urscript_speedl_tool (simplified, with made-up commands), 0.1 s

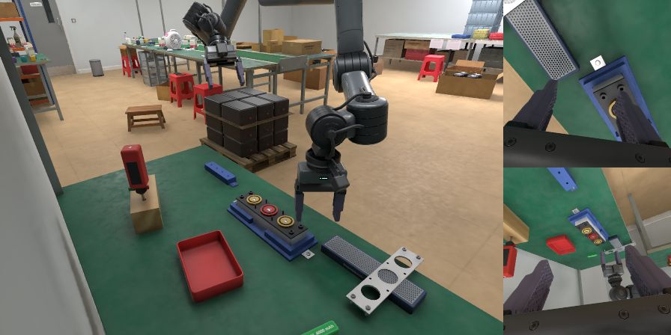R -85 204 970, 21 76 -62, 95 0 31, 94. L 140 409 540, 0 100 -1, -100 0 3, 74. Base. Camera 515, -1 47 88, 100 2 0

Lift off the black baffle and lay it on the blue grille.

right: speedl(in_tool([0.000, 0.000, 0.000, 0.00, 0.00, 0.00]), a=5)
right: rq_move(0)
left: speedl(in_tool([-0.170, 0.166, -0.033, -0.01, 0.01, -1.27]), a=5)
left: rq_move(54)
set_base([0.000, 0.000, 0.00])
